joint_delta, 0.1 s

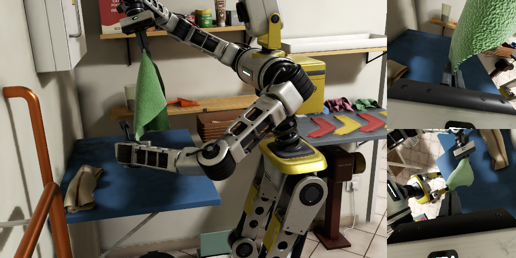R joints 118 35 -81 74 130 -111 -17, 425 -145 433, -16 34 -93, 93 -27 -26, 3. L joints 54 20 -64 68 128 -58 -83, 482 -71 117, -15 -95 -26, -99 16 1, 4. Torso joints 440. Base. Camera 483 1213 588, -14 -94 -31, -98 17 -5

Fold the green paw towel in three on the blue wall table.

R493542515540501509485501 L506548497558485501536501 B500500500
